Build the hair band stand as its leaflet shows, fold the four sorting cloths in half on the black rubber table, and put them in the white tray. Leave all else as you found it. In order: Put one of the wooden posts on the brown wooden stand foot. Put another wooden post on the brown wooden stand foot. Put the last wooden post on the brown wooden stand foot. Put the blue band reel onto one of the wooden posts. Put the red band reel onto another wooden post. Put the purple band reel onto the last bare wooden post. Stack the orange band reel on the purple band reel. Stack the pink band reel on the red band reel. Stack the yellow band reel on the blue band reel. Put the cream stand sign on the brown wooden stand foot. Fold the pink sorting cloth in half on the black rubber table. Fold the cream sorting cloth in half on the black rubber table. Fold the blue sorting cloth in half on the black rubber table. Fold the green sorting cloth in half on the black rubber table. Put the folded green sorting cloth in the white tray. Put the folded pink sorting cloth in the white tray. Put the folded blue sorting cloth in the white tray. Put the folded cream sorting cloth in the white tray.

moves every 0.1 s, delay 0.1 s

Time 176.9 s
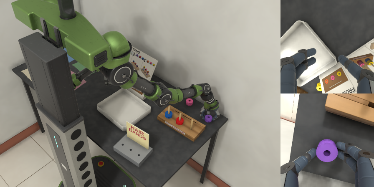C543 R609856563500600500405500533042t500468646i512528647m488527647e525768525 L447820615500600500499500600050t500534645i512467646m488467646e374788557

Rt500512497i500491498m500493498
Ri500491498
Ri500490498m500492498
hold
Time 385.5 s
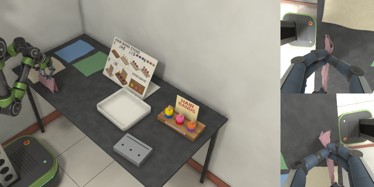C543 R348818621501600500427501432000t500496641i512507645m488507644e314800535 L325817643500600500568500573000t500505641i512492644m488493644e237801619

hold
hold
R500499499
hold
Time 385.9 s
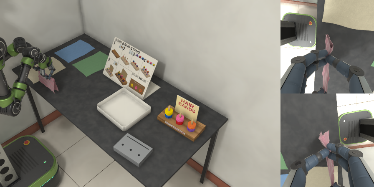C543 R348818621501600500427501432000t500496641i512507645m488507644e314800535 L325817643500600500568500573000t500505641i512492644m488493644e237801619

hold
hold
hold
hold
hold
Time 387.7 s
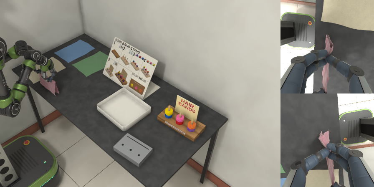C543 R349825622499600499426499432000t500496641i512507645m488507644e314800533 L325824644500600500568500573000t500505641i512492644m488493644e235801619

R517514517497500503500 L515515517497500503500
R519512520497500503500 L518512520496500503500
R520511521497500503500 L519511521496500503500
R520511520497500503500 L519511522496500503500
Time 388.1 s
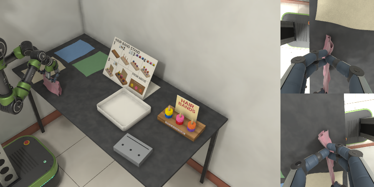C543 R354830627496600496427494432000t500496641i512507645m488507644e315801539 L330829649496600496568505573000t500505641i512492644m488493644e239801620

R520511520496500504500 L519511521496500503500
R520512520496500504500 L518512521496500504500
R519514519495500505500 L518514520496500504500
R518516519495500506500 L518516520495500505500
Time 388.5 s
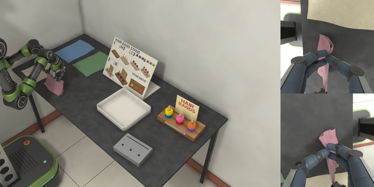C543 R360833634491599492427488433000t500496641i512507645m488507644e319800549 L336833655492599492568511572000t500505641i512492644m488493644e248800623

R518518518495500506500 L517518519494500506500
R517518518495500506500 L517518519494500506500
R518518517494500506500 L517518519494500506500
R517518517494500506500 L516518519494500506500
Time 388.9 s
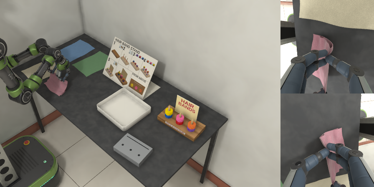C543 R365839639485598486428479434000t500496641i512507645m488507644e324799558 L342839661486598485567520571000t500505641i512492644m488493644e257798627

R517518517494500506500 L516518518494500506500
R516518516494500506500 L515518517494500505500
R515517515495500506500 L514517516494500505500
R514516514495500506500 L513516515494499505500
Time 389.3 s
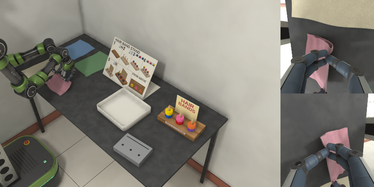C543 R370845644478595479430470435000t500496641i512507645m488507644e329797567 L347845666479596479566529569000t500505641i512492644m488493644e266795632

R513515513495500505500 L512515514494499505500
R512514512495500505500 L511515513495500505500
R511513511496500505500 L510513512495500504500
R510512510496500504500 L509512510496500504500
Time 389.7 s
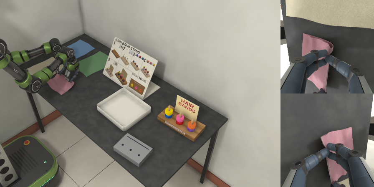C543 R374850649472593474432462437000t500496641i512507645m488507644e335793576 L351850671474593473563538568000t500505641i512492644m488493644e274791637

R507509507497501503500 L506509508497500503500
R505506505498501502500 L504506506498500502500
hold
hold
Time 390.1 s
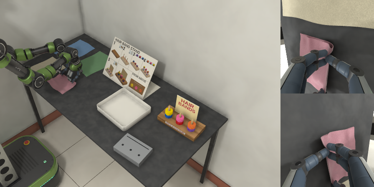C543 R376853651469590471433457439000t500496641i512507645m488507644e338790581 L353853673471591469562542566000t500505641i512492644m488493644e280787640

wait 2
R501499500 L500499500
Ri500490496 L500498501t500491497i500508497m500508497
R502498501t500506498i500493498m500493498 L501498501t500494498i500506498m500506498
R502497501t500496502i500501500m500501500 L501497502t500495498i500505498m500505498
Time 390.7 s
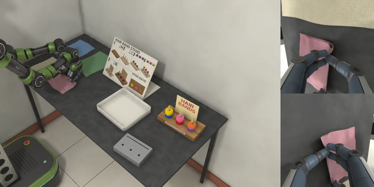C543 R377853651468590471433457439000t500496641i512507645m488507644e339789582 L353853673471591469562542566000t500504642i512492645m488493645e281786641

R503496502t500490504i500506502m500506502 L502496502t500499500i500503499m500502499
R503496502t500488504i500508502m500508502 L502496503t500506502i500498501m500497501
R503496502500499500500t500488503i500509502m500509502 L502496503t500512503i500493501m500492501
R502496502t500494501i500505501m500505501 L502496502t500512503i500493501
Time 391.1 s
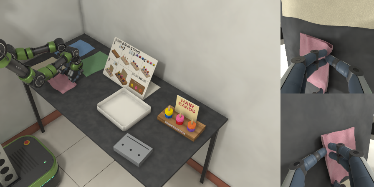C543 R378852652468590471433457439006t500488645i512511646m488511646e340789583 L354852674471591469562542566000t500505642i512492645m488493645e282786641

R502495502t500496500i500505500m500505500 L502496502t500511502i500491501m500491501
R502495503 L503495502t500506501i500495501m500495501
R502494503t500496500i500505500m500504500 L502494503t500506500i500494500m500494500
R502493503i500503500m500503500 L502493503t500504500i500496500
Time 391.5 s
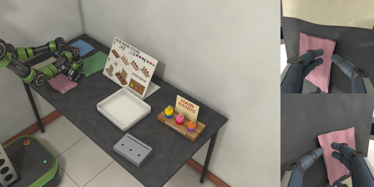C543 R378851653469590471434457439019t500481646i512518647m488518647e340788584 L355851675471591469562542566018t500518645i512483646m488483646e283785642

R502492502501500499500t500495500i500505500m500505500 L502492502t500505500i500494500m500494500
R501492501t500497500i500503500m500503500 L501491501
R500491500t500495500i500505500m500505500 L500490500t500505500i500495500m500495500
R499490499t500497500m500503500 L499490499501500499500i500496500m500496500
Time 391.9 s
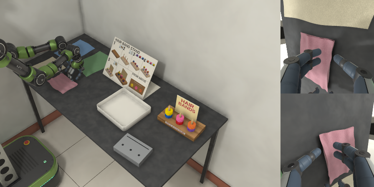C543 R379849654469591471434458438028t500476646i512522647m488522647e341788584 L356849676471591469562542566029t500524646i512477647m488478646e283784643

R498489498503500497500t500495500i500505500m500506500 L498489498504500497500t500505500i500495500m500494500
R497488497505500494500t500498500i500503500m500503500 L497488497507500494500m500496500
R495484495508500491500t500494500i500506500m500506500 L495483494510500491500t500506500i500494500m500494500
R493480493510500490500t500497500i500503500m500503500 L492479492511500490500t500504500i500496500m500496500
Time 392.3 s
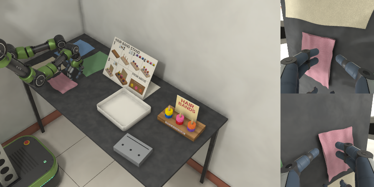C543 R379846654471592473432461437038t500472646i512527647m488527647e339789582 L356846676473592472563539567039t500529646i512472647m488472646e281786641

R491475492511500489500t500493500i500506500m500507500 L490474491511500489500t500506500i500494500m500494500
R489473492510500489500t500498500i500502500m500503500 L488473492511500489500t500503500i500496500m500496500
R485474494510500489500t500495500i500506500m500506500 L484474495510499490500t500504500i500496500m500496500
R481476497509499490500 L479477499509499492500i500497500m500497500
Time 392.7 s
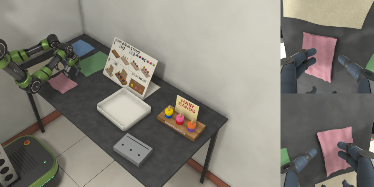C543 R377840652482597484429476434048t500466646i512532647m488532647e333794574 L353839674485597483567523571050t500534646i512467647m488467646e272792635

R474480502507499492500m500503500 L472481504508498494500
R468483507506499493500 L466485509507497495500
R464486510505498495500 L462487512506496495500
R461487512505498495500 L460487514505496496500
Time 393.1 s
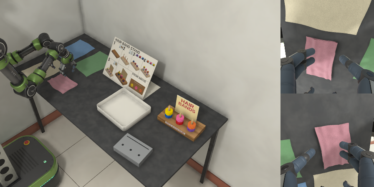C543 R371833652492599492428489432055t500464646i512536647m488536647e328797568 L346833675493599492567510574055t500536646i512464647m488464646e262796631

R460487512505498495500 L459487514505496496500
R461487512505498495500 L460487513505496496500
R467489510 L467490510504497497500
R476492507503499498500 L476492507503497498500
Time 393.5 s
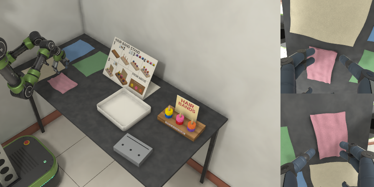C543 R359829656498600498429497430055t500464646i512536647m488536647e323798566 L334829680498600498564503577055t500537646i512464647m488464646e252799627

R486495504 L486496504
hold
hold
L499499499
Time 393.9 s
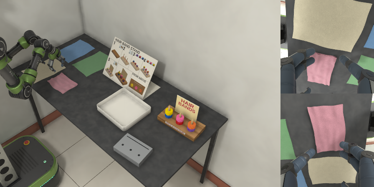C543 R353827658500600500429500429055t500464646i512536647m488536647e322798566 L328827682500600500562500579055t500537646i512464647m488464646e247800626

hold
hold
hold
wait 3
L500499499 B504502503
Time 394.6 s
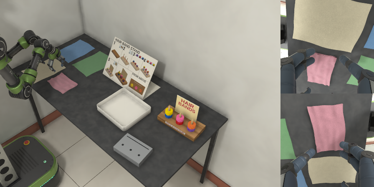C543 R353827658500600500429500429055t500464646i512536647m488536647e322798566 L328827682500600500562500579055t500537646i512464647m488464646e247800626

B514508513
B527516526
B538522536
B541524538
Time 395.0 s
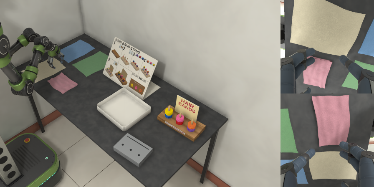C543 R350827670500600501433501426055t500464646i512536647m488536647e323798574 L324826692500600501558499582055t500537646i512464647m488464646e247800631

B538522535
B527516525
B512507512
hold
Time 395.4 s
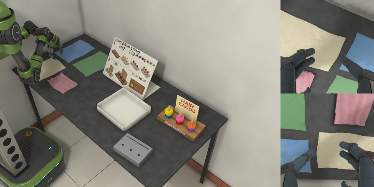C543 R344828697500600499440499420055t500463646i512536647m488536647e326798598 L316828717500600499550501587055t500537646i512464647m488464646e244800647

hold
hold
hold
hold
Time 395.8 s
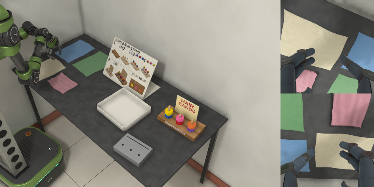C543 R343827693500600501440500420055t500463646i512536647m488536647e326798598 L315826712500600501550499587055t500537646i512464647m488464646e243800647

hold
hold
L499498496
hold
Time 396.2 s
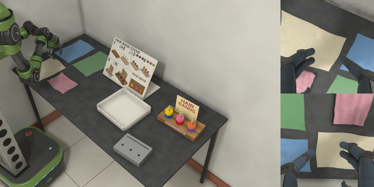C543 R343827695500600500440500420055t500463646i512536647m488536647e326798599 L316827714500600500550500587055t500537646i512464647m488464646e244800647

hold
hold
hold
hold
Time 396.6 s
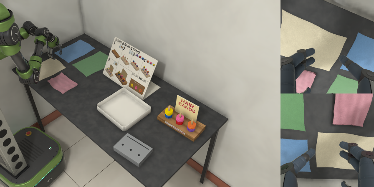C543 R343827695500600500440500420055t500463646i512536647m488536647e326798598 L316827714500600500550500587055t500537646i512464647m488464646e244800647

R497502497 L498502498
R494505495500501500500 L495506496500501500500
R488513492500502500500 L491513493
R483519489500503500500 L487520492499502500500
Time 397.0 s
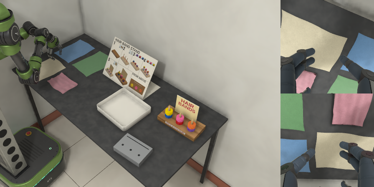C543 R342828694500600500440500420055t500463646i512536647m488536647e326798598 L315828714500600500550500586055t500537646i512464647m488464646e243800647

R480524487499504500500 L484525490499503501500
R478526485499504501500 L483527489499503501500
R478526485499504501500 L483528489499503501500
R477526485499504501500 L483528489499503500500
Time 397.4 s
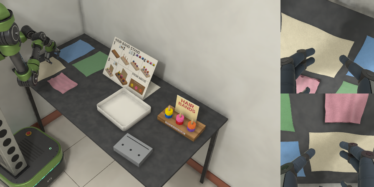C543 R336836690499600499437499423055t500463646i512536647m488536647e324799594 L310836711499600499553501585055t500537646i512464647m488464646e238800643

R477526485499504501500 L482528489499503500500
R477527485499504501500 L482528489499503500500
R478527485499504501500 L483527489499503501500
R478526485500504500500 L485525490500503501500
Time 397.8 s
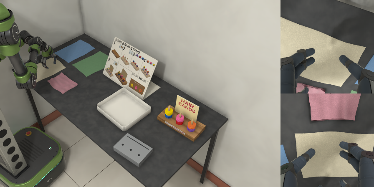C543 R329844686499600498433498426055t500463646i512536647m488536647e323800589 L305845708499600498556502583055t500537646i512464647m488464646e232801638

R481523487500504500500 L488521492
R485519490 L491518494500502500500
R490515494 L494515496
R494515495 L496514497
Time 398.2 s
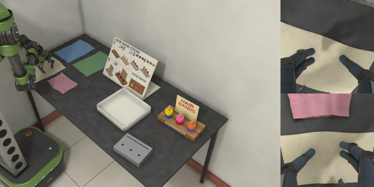C543 R324851682498600498430498428055t500463646i512536647m488536647e323800585 L301852705498600498558503582055t500537646i512464647m488464646e229800635

R496514497 L497513497
R498513498 L498512498
R499512498 L499510499
R499510499 L500509499
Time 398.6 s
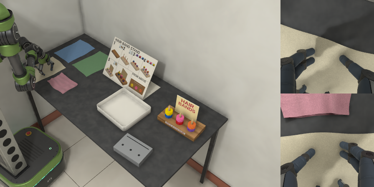C543 R322856682498600498430497428055t500463646i512536647m488536647e323800585 L300856705498600497558503581055t500537646i512464647m488464646e228800634

R500508499 L500507499
R500506499 L500505499t500501500
R500505499499500501500t500499500
R500505499499500501500 L500505499
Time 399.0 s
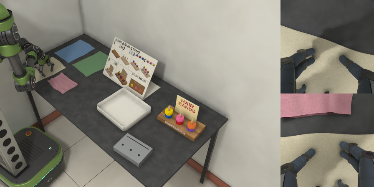C543 R322857682499600499430498428055t500464646i512536647m488536647e323800584 L300857705499600498558502582055t500536645i512464647m488464646e228800634

Ri500500499 Lt500502501
hold
Rt500498500 Lt500503501
hold
Rt500500501m500499499 Lt500501501
Rt500506500i500495500m500495499 Lt500495500i500504500m500504500
R501504500t500514498i500489499m500489498 L501504500t500489498i500509499m500509499
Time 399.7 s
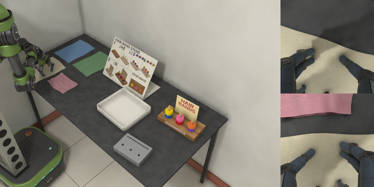C543 R322857682499600499430498429055t500464645i512536646m488535646e323800584 L300857705499600499558501582054t500535645i512464647m488464646e227800633

R501504500t500525493i500481496m500481496 Lt500479495i500517497m500516497
R502504501t500532489i500474494m500477494 L501504500t500469489i500525493m500523494
Rt500522493m500483496 L500504500t500473491i500524494m500520495
R503502502t500509498i500485497m500491498 L502502503t500486495i500519496m500512497
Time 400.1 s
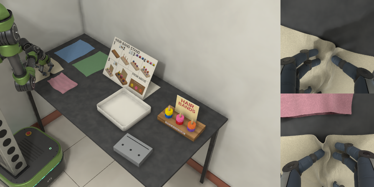C543 R323858682498600498430497429010t500490638i512520643m488515642e323800585 L301858705498600498558503582014t500512639i512479643m488482643e228800634

R502500502t500495504i500499501m500501502 L502500502499500500500t500502502i500503500m500500501
R502499501500500500500t500486507i500506503m500509504 L502499502t500514508i500492504m500491504
R502500501t500479507i500513504m500516505 Lt500523509i500483505m500484505
R502500501t500485505i500511504m500512504 L501500501t500518507i500487505m500487505
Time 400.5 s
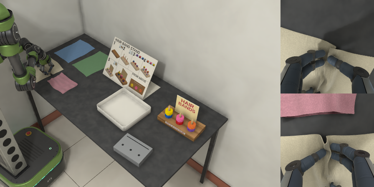C543 R323858683498600498430497428011t500487641i512516643m488515643e323800586 L301858706498600497558503582008t500511640i512486643m488486643e229800635

R502502501499500501500t500485504i500512503m500513503 L501501501500500501500t500519506i500486504m500487504
R502503501i500507502m500508502 L501502502t500518505i500491503
R502503501t500489503i500507502m500507502 L501504502t500515504m500492502
R503503501t500493502i500503501m500503501 L501504502t500508503i500498501m500497501
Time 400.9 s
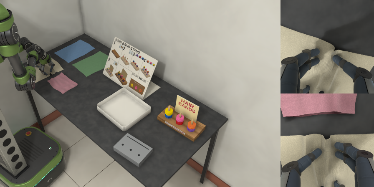C543 R324858683497600497430496428029t500479644i512525646m488525646e323800586 L302858706498600497558503582030t500521644i512474647m488475647e230800635

R503504502t500503500i500495499m500495499 L501504503t500504502i500501500m500501500
R503504502t500511497i500488497m500488497 Lt500497499i500506498m500506498
Rt500516494i500484495m500484495 L501505502t500492497i500511497m500511497
Rt500513495i500487496 Lt500493498
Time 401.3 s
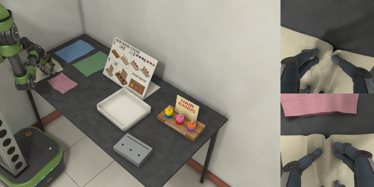C543 R324858684497600497430496428020t500483643i512521645m488520645e323800587 L302858707498600497558504582027t500519644i512475647m488476646e230800636

Rt500505499i500492499m500495499 Lt500496499i500507498m500505499
Rt500497503i500497501m500501502 Lt500500501i500506500m500500501
Rt500495504i500500502m500503503 Lt500502501i500505500
Rt500495503m500503502 Lt500503502i500503500m500498501
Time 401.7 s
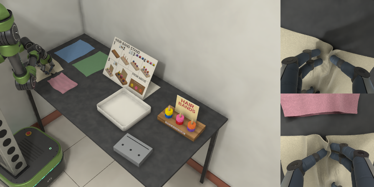C543 R324858684497600497430495429006t500490641i512515644m488513644e323800587 L302858707497600497558504582018t500515643i512477646m488483645e231801636

Lt500503502i500503500
Rt500496502i500501501 Lt500504502m500498501
Rt500496502m500503501 Lt500503501
R501502500t500495502 L500503501t500499500i500507499m500502499
Rt500493503i500501502m500502502 Lt500495498i500510498m500505498
Rt500498502i500500501m500500501 L501503502t500489495i500515496m500510496
R501502501t500504499i500496499m500496499 Lt500486494i500518495m500512496
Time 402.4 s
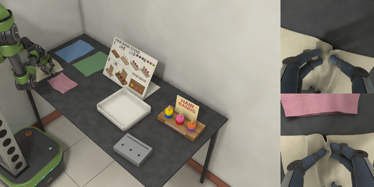C543 R325858684497600497430496428009t500489643i512515645m488514645e323800587 L302858707497600497558504582014t500513642i512478646m488485644e231801636

Rt500512495i500490496m500490496 L502502503t500489495i500517495
Rt500515493i500486495m500486495 Lt500492498i500512497m500507499
R502502501i500485495 L501500502t500493498m500507499
Li500509497m500507498
